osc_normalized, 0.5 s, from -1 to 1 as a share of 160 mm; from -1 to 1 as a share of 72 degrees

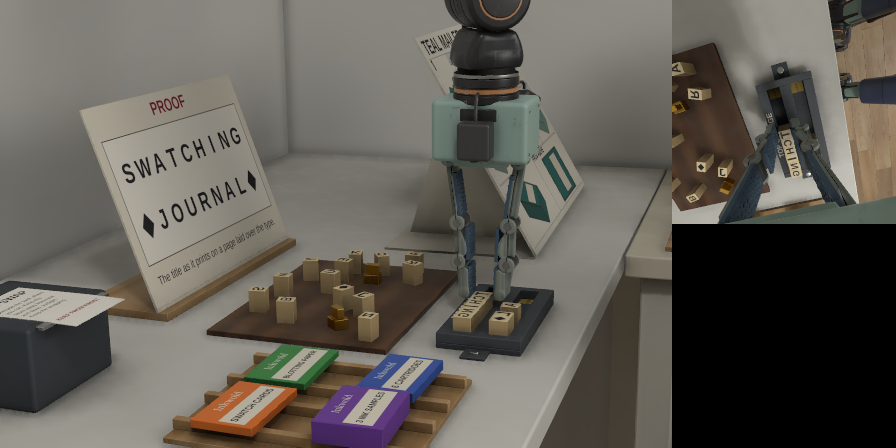R 378 127 46, 0 0 -100, -99 -14 0, 22. Camera -37 1144 377, 49 -84 -24, -87 -49 -3

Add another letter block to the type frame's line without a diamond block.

[0.329, -0.268, 0.170, 0.000, -0.003, -0.016, 0.68]
